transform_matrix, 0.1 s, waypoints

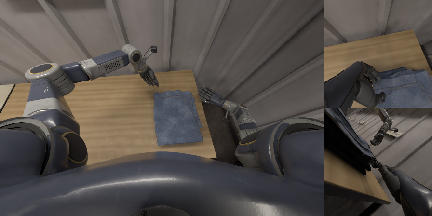R 485 -318 844, 51 45 -73, 28 72 64, 29, tips 56 103 75, 26 141 100, 4 153 102, -18 145 98, -40 123 85. L 510 33 1007, -45 -53 -72, -77 -17 61, 31, tips 15 -24 124, 21 -70 125, 4 -70 126, -13 -71 122, -27 -72 109. Base. Head 0 66. Camera 94 -1 1565, 41 0 -91, 0 -100 0
right matrix: -0.811 0.279 0.514 0.485 0.532 0.715 0.453 -0.318 -0.241 0.641 -0.729 0.844; gripper: 0.029; thumb: 0.056 0.103 0.075; index: 0.026 0.141 0.100; middle: 0.004 0.153 0.102; ring: -0.018 0.145 0.098; little: -0.040 0.123 0.085
left matrix: 0.441 -0.775 -0.453 0.510 -0.834 -0.168 -0.525 0.033 0.331 0.610 -0.720 1.007; gripper: 0.031; thumb: 0.015 -0.024 0.124; index: 0.021 -0.070 0.125; middle: 0.004 -0.070 0.126; ring: -0.013 -0.071 0.122; little: -0.027 -0.072 0.109
base: 0.000 0.000 0.000
head: 0.001 1.150

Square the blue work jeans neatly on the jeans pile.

right matrix: -0.812 0.278 0.514 0.485 0.532 0.715 0.453 -0.317 -0.241 0.641 -0.729 0.844; gripper: 0.030; thumb: 0.055 0.104 0.074; index: 0.027 0.144 0.096; middle: 0.005 0.154 0.101; ring: -0.018 0.144 0.099; little: -0.040 0.122 0.086
left matrix: 0.395 -0.778 -0.488 0.536 -0.869 -0.145 -0.473 0.010 0.297 0.611 -0.734 0.991
head: -0.006 1.137
